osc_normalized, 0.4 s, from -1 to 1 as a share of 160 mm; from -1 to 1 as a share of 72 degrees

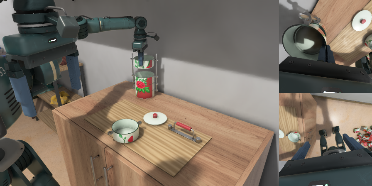R 352 17 383, 0 0 -100, 0 -100 0, 110. L 212 740 222, 0 1 -100, 12 -99 -1, 4. Base. Camera 656 -242 553, -38 82 -43, 91 41 -3

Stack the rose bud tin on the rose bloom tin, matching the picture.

[0.000, 0.000, 0.000, 0.000, 0.000, 0.000, -1.00, -0.007, 0.005, -0.276, 0.000, 0.000, 0.000, 1.00, 0.000, 0.000, 0.000]
